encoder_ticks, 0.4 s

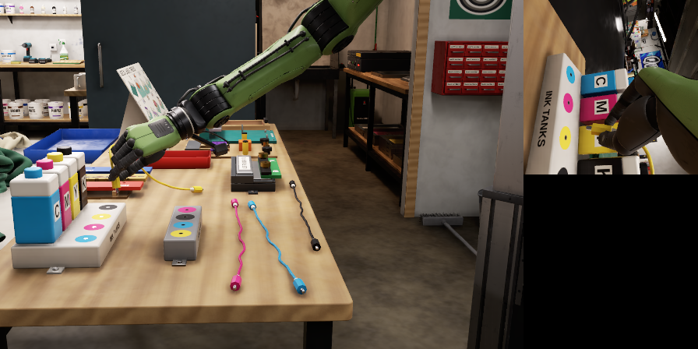R joints -13 50 63 10 6, 432 -608 123, 44 -57 -69, 89 39 24, 3, tips 15 34 124, 16 58 125, 6 45 64, -10 42 56. Torso joints 935. Base. Camera 961 337 388, -67 -70 -24, -72 69 1
1895,2612,2762,2162,2118,3,15,34,124,16,58,125,6,45,64,-10,42,56,935,0,0,2048

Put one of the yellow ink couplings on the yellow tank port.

2061,2514,2546,2234,1852,1,17,55,116,19,40,118,6,45,63,-10,42,56,935,0,0,2048
